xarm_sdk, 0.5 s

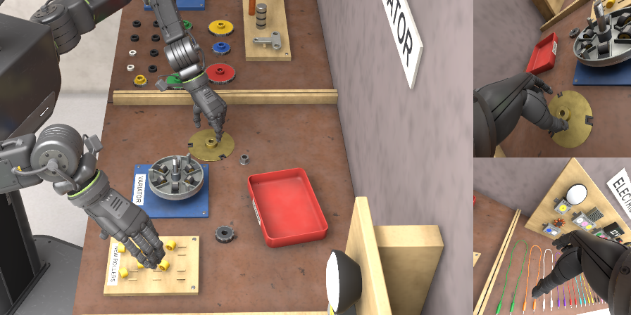R 561 -306 342, 0 0 -100, 100 0 0, 81, tips 13 -10 103, 18 89 104, 3 90 105, -11 90 102, -24 88 86. L 430 270 57, 0 0 -100, -93 36 0, 40, tips 13 -3 105, 13 -75 105, 5 -37 63, -8 -34 55, -18 -32 50. Base. Camera 979 -905 1235, -27 66 -70, 92 39 1
right.set_servo_cartesian([560.8, -306.5, 342.0, -179.8, 0.1, 89.9])
right.set_gripper_position(850)
right.move_thumb(12.5, -10.4, 103.3)
right.move_index(17.7, 89.0, 104.3)
right.move_middle(3.3, 89.6, 105.3)
right.move_ring(-10.5, 89.9, 102.2)
right.move_little(-23.7, 87.8, 85.8)
left.set_servo_cartesian([430.1, 269.7, 57.1, 180.0, 0.1, -111.1])
left.set_gripper_position(425)
left.move_thumb(12.6, -2.7, 104.6)
left.move_index(12.7, -74.6, 105.4)
left.move_middle(5.1, -36.7, 62.5)
left.move_ring(-8.0, -34.0, 55.1)
left.move_little(-17.5, -32.4, 50.3)
base.move(0.0, 0.0, 0.0)

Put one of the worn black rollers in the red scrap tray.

right.set_servo_cartesian([560.8, -306.7, 341.9, -179.9, 0.0, 89.9])
left.set_servo_cartesian([421.5, 220.6, 86.4, 180.2, -0.2, -94.4])
left.set_gripper_position(145)
left.move_thumb(12.6, -21.5, 104.7)
left.move_index(12.6, -58.3, 105.5)
left.move_middle(4.8, -37.0, 62.2)
left.move_ring(-8.0, -34.0, 55.3)
left.move_little(-18.2, -32.4, 49.5)
base.move(0.0, -0.1, 0.0)
